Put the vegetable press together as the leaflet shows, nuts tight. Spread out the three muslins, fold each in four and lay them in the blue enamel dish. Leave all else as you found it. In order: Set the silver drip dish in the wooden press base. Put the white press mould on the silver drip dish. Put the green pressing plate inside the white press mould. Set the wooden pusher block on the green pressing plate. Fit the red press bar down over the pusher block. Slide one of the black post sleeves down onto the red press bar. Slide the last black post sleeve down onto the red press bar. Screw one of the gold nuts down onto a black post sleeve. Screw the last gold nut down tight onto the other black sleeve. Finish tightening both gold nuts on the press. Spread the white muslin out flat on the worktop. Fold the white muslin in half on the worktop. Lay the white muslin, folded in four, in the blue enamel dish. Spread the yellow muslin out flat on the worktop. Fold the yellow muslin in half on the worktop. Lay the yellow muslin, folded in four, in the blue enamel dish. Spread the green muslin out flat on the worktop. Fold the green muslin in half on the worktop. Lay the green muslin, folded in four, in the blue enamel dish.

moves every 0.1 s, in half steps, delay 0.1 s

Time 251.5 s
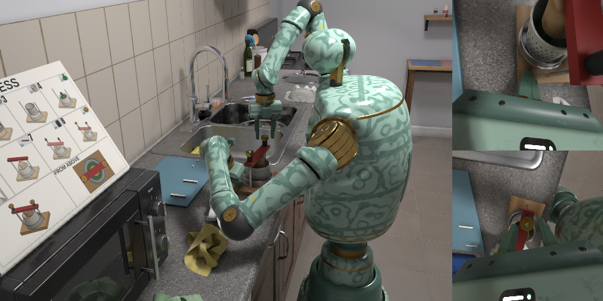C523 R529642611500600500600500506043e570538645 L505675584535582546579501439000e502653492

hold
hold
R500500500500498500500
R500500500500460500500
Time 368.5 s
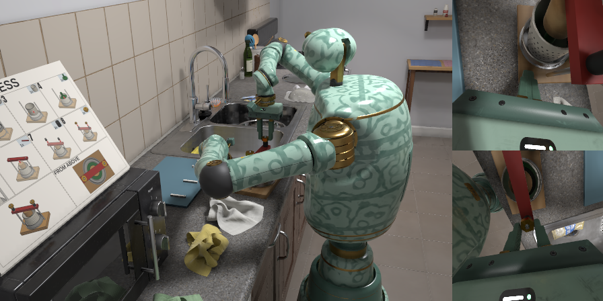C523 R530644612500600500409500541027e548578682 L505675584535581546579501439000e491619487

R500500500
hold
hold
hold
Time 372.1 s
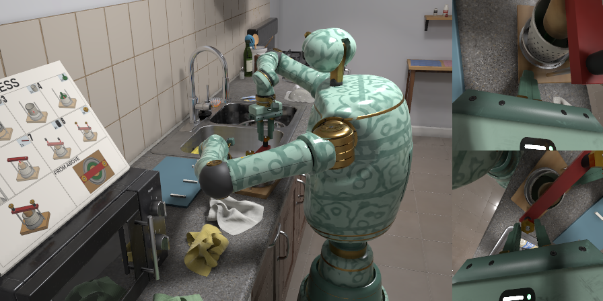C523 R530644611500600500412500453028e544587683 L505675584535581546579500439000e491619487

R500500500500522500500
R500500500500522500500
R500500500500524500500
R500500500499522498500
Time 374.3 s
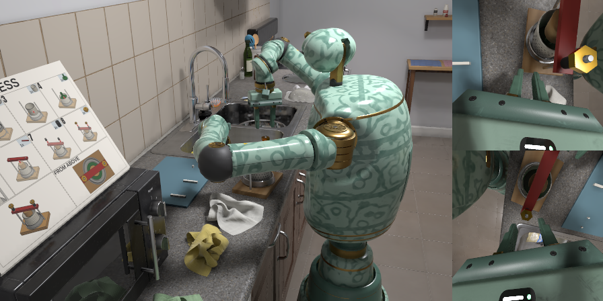C523 R529632614500600500401500484043e550577683 L499659578524588540587499451019e491605484

R489490538500536500500 L470458450481474507500
R488492542500536500500 L479462452480472503503
R486494543500534500500 L484464455482470501500
R488496542502534499500 L486466454484470500504
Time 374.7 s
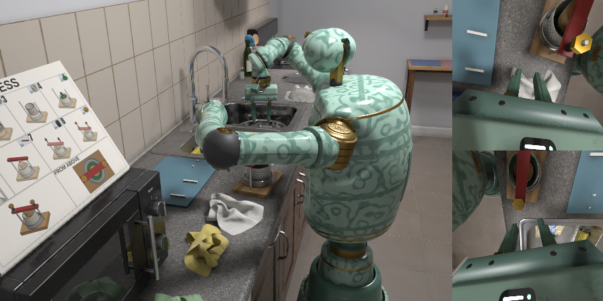C523 R526630621500600499400500510040e557576688 L493650567512594532595498469025e495594478

R488498542502536499500 L488466455484472500500
R490498540500534500500 L490468455482472501503e520458489
R490500542500534500500 L491470457482472501500e522456488
R492500541500534500500 L491474457484472500503
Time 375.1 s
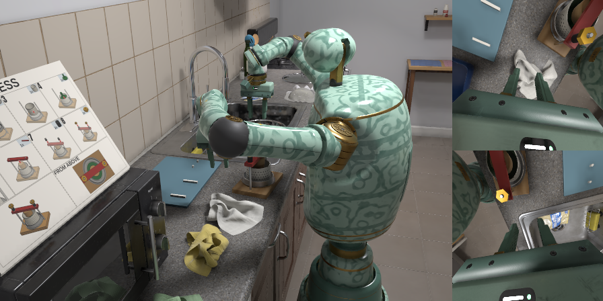C523 R523629632500600499407500538040e565578693 L490642556505598520600496493032e501583474

R491500544502534499500 L491476457484470500500
R491500546502534499500 L495478456484470500503
R491500546500534500500 L497482457482472503500
R491500546500534500500 L500486459482472503500
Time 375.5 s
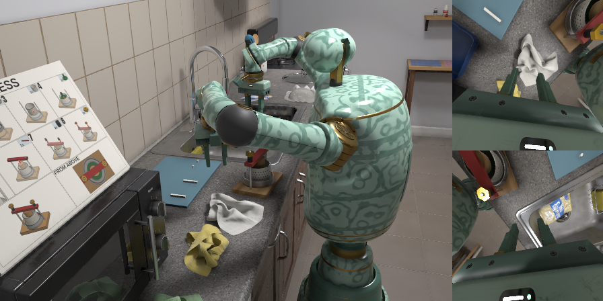C523 R521629641500600500420500560040e571579696 L488638547502600509599497515038e505577472

R496500538502528499500 L502492468485478500500
R497498528502520499500 L502496475491484498500
R498498515500510500500 L500498485496492499500
R499500504 L501498496498498501500
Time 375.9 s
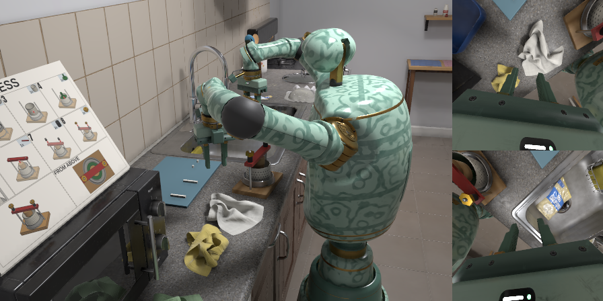C523 R520629648500600500432500573040e574580697 L488636541501600501596499529038e507575471

hold
hold
hold
L502500499
hold
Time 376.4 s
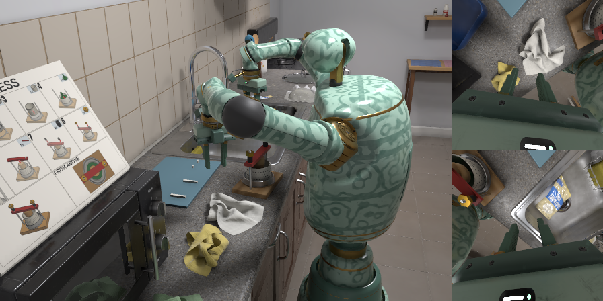C523 R520630649500600500433501574040e574581697 L488636541501600500595499530038e507574471

R501498498
hold
hold
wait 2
R502490499e502494499 L502490499e500494500
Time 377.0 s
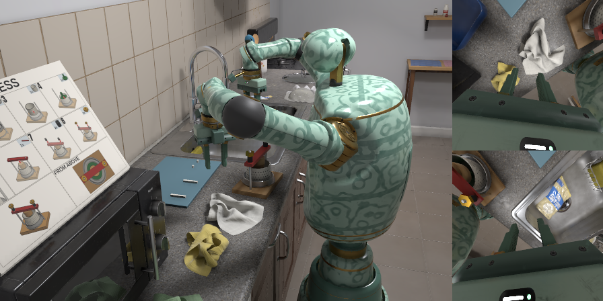C523 R520629649500600500433501574040e574580697 L488636541501600500595499530038e507574471

R504476499501500502500e504482499 L502476499e502484499
R504460499e504470499 L502460499501500502500e504474499
R504450501e503462497 L504450499e506466498
R502446499e503456495 L502446499e506460500
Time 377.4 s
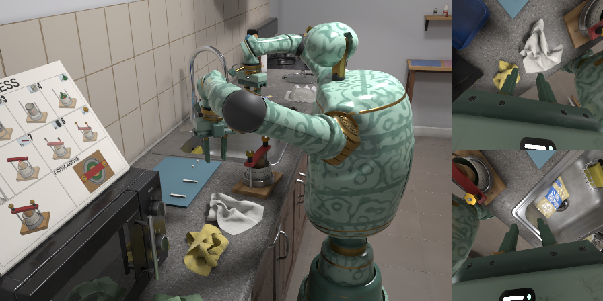C523 R520623648499600500433500574040e575577697 L488630541500600500595500530038e508571471

R500448500e503454495 L500448500e507458502
R500456500e503458495 L500456500e505462503
R500462500e503462495 L502462499e502466501
R500462500e501462498 L500462500e502466501
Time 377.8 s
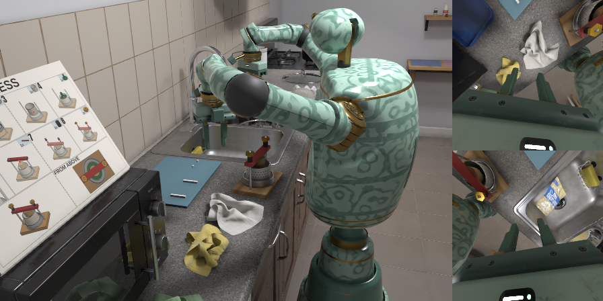C523 R520613648500600500433500574040e575567696 L488619541500600500595500530038e509562471

R500456500e501458496 L500456500e504462501
R500456500e501460496 L500456500e502462501
R500462500e501462498 L500464500e501466502
R500476500e499472498 L500478500e498476501
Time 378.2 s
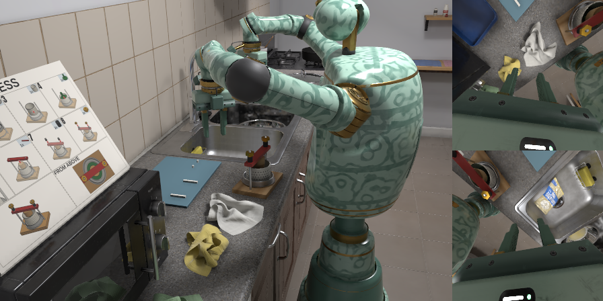C523 R520603648500600500433500574040e576557695 L488610541500600500595500530038e510553472

L500490500499500498500e498490501
R500500500
hold
hold
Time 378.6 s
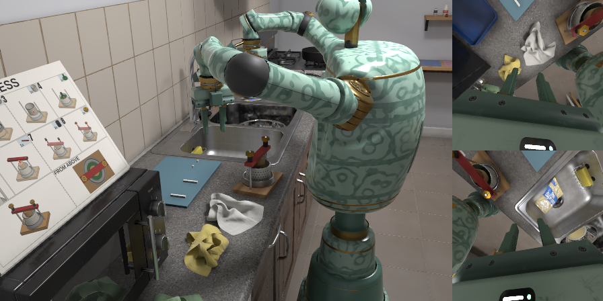C523 R520602648500600500433500574040e576556695 L488609541501600500595499530038e509552472

hold
B499501500
B497507500
B492517500
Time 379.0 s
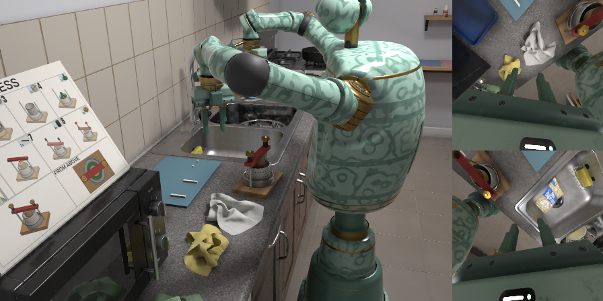C523 R520602648500600499433500574040e576556694 L488609540501600499595499530038e510552471

B488525500
R504494491502500499500 B487527500
R503496495 B489523500
B493513500
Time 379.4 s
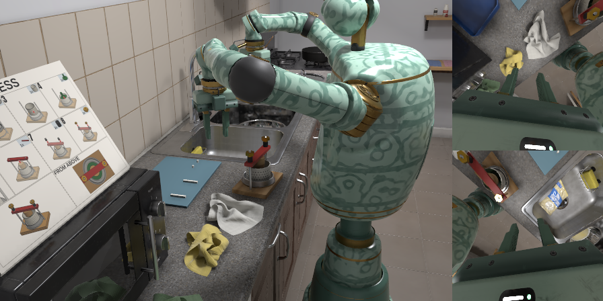C523 R523601635500600500433499574040e578555683 L491609527501600500595499530038e512552459

B498508501
B501513503
B502526505
B503538507
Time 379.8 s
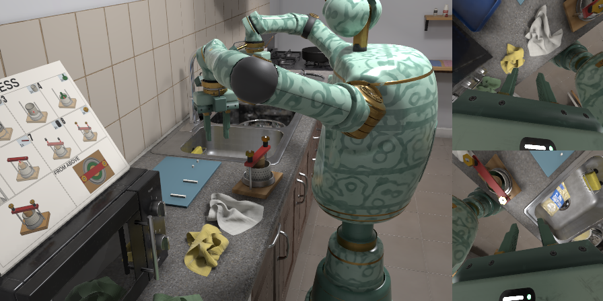C523 R521602633500600499432500574040e577555679 L490608525501600499595500530038e512552456

B503546509
B503548509
B503545508
B502539507
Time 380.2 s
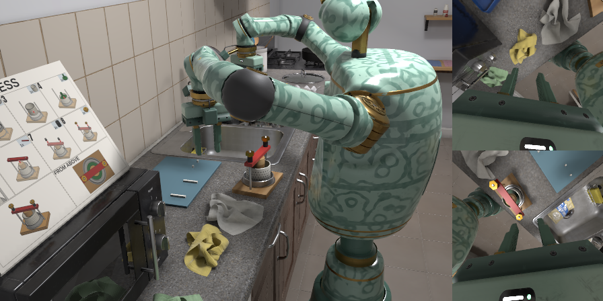C523 R512602608500600500430500572040e566555657 L484609499501600500594499533038e508552431

B501529506
B501517504
hold
hold
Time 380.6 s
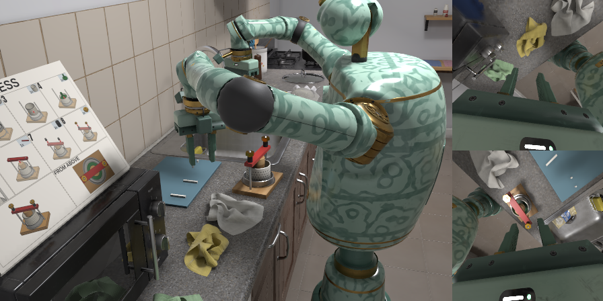C523 R509602598500600501429500571040e563555648 L482609489501600500594499534038e507552423

hold
hold
hold
L499500496
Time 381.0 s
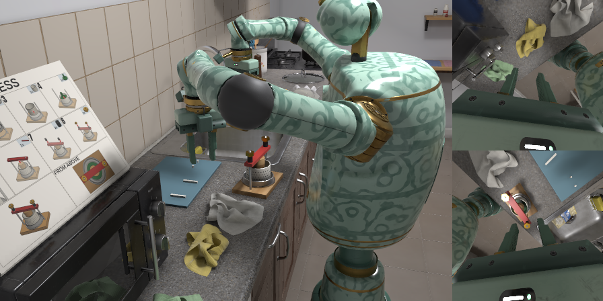C523 R509602599500600500429500571040e563555649 L482609490501600500594499534038e507552423

hold
hold
hold
hold
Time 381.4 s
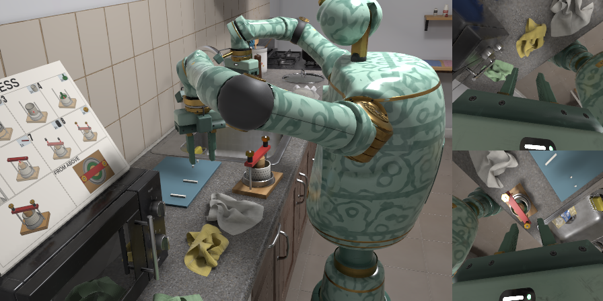C523 R509602600500600500429500571040e563555648 L482609490501600500594499534038e507552423

L503514512500502500500
L504530530500506500500
L506548548500510500500
L506562556501512502500
